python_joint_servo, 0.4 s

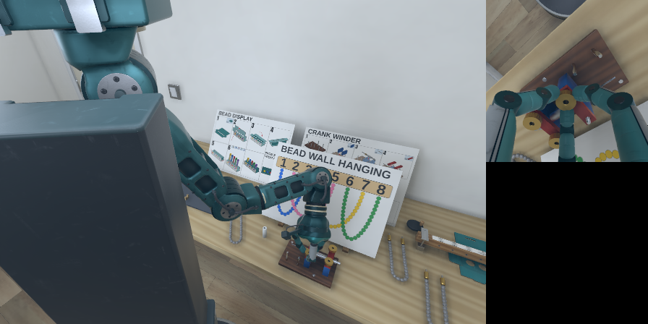R joints 75 21 74 -38 -111 -72, 118 -393 79, -1 0 -100, 98 -21 -1, 20, tips 0 -19 152, 14 8 152, -16 10 152. Torso joints 840. Base. Camera -343 -175 738, 83 -4 -56, -7 -100 -3
arm.servo_j([1.313, 0.374, 1.293, -0.667, -1.944, -1.261])
arm.gripper.move(0.020)
arm.move_thumb(0.000, -0.019, 0.152)
arm.move_index(0.014, 0.008, 0.152)
arm.move_middle(-0.016, 0.010, 0.152)
torso.move(0.840)
base.move(0.000, 0.000, 0.000)

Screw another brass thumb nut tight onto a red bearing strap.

arm.servo_j([1.313, 0.375, 1.289, -0.666, -1.946, -1.258])
arm.gripper.move(0.005)
arm.move_thumb(0.000, -0.012, 0.149)
arm.move_index(0.004, 0.003, 0.146)
arm.move_middle(-0.006, 0.003, 0.146)
